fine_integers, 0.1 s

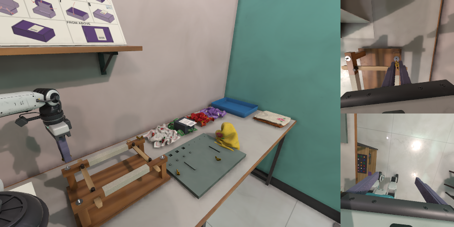R 416 -145 416, 0 0 -100, 0 -100 0, 128. L 153 737 184, 0 0 -100, -13 99 0, 14. Base. Head 49 24. Camera 131 69 613, 60 69 -41, 75 -66 0
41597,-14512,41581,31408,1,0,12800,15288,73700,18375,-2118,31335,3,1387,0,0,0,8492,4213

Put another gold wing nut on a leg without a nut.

41600,-14530,41557,31409,0,1,12800,15171,73660,18202,-2126,31323,8,18,23,0,0,8487,4213
